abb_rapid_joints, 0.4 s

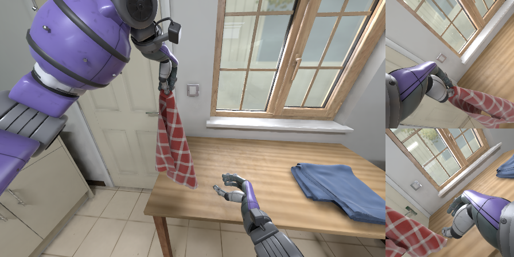R joints 14 21 -24 135 -11 -48 106, 461 -60 1021, 59 75 -31, 79 -61 1, 39, tips 14 20 124, 21 74 125, 4 74 125, -12 74 121. L joints 115 30 -51 96 56 -106 32, 552 131 1308, 18 17 -97, -96 24 -14, 0, tips 17 -45 122, 21 -58 125, 3 -58 125, -12 -53 122. Torso joints 479. Base. Head 6 29. Camera 153 9 1396, 87 9 -48, 10 -99 0
T_ROB_R: MoveAbsJ [13.8,21.5,-23.7,134.9,-11.3,-48.2,105.8], vmax, fine, tool0;
T_ROB_R: g_MoveTo 38.8;
T_ROB_R: Set_thumb [14.4,20.2,124.1];
T_ROB_R: Set_index [21.1,73.7,125.1];
T_ROB_R: Set_middle [3.8,74.3,125.2];
T_ROB_R: Set_ring [-12.3,74.2,121.5];
T_ROB_L: MoveAbsJ [115.2,30.3,-50.6,96.2,55.9,-106.2,31.5], vmax, fine, tool0;
T_ROB_L: g_MoveTo 0.0;
T_ROB_L: Set_thumb [16.8,-45.2,121.5];
T_ROB_L: Set_index [20.7,-57.8,125.2];
T_ROB_L: Set_middle [3.4,-58.5,125.0];
T_ROB_L: Set_ring [-12.1,-53.5,121.6];
Set_torso [478.5];
Set_base [0.0,0.0,0.0];
Set_head [5.7,28.5];

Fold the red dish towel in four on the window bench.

T_ROB_R: Set_thumb [14.5,19.9,124.1];
T_ROB_R: Set_index [21.0,72.9,125.1];
T_ROB_R: Set_middle [3.9,73.5,125.1];
T_ROB_R: Set_ring [-12.2,73.4,121.4];
T_ROB_L: Set_thumb [18.2,-65.5,111.4];
T_ROB_L: Set_index [19.8,-40.6,118.1];
T_ROB_L: Set_middle [4.5,-51.6,121.4];
T_ROB_L: Set_ring [-12.1,-53.8,121.6];
Set_base [0.2,-0.2,0.0];
Set_head [5.6,28.6];
